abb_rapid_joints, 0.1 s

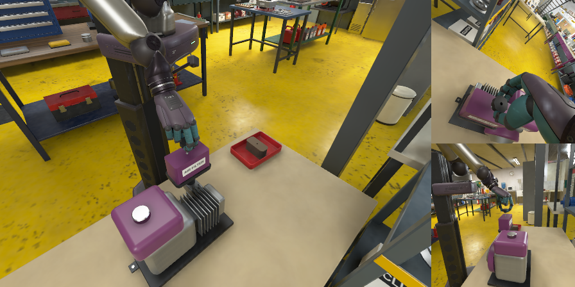R joints 101 57 52 130 32 -28 -81, 337 -272 305, 1 0 -100, 87 -49 0, 25, tips 15 25 124, 24 66 125, 6 64 125, -10 42 56, -22 42 51. Torso joints 888. Base. Camera 589 -616 674, -32 67 -67, 90 44 1
MoveAbsJ [100.9,57.1,51.8,130.3,32.4,-27.5,-80.9], vmax, fine, tool0;
g_MoveTo 25.1;
Set_thumb [15.1,24.6,124.0];
Set_index [24.0,65.6,125.3];
Set_middle [5.8,63.7,125.0];
Set_ring [-9.7,42.1,56.1];
Set_little [-21.9,41.6,50.8];
Set_torso [887.5];
Set_base [0.0,0.0,0.0];

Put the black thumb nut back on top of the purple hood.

MoveAbsJ [100.7,58.4,51.2,129.8,31.6,-27.6,-80.9], vmax, fine, tool0;
g_MoveTo 10.6;
Set_thumb [17.1,45.2,118.1];
Set_index [22.0,53.6,121.3];
Set_middle [5.5,54.1,121.3];
Set_ring [-10.7,43.1,56.1];
Set_little [-21.6,41.6,50.8];
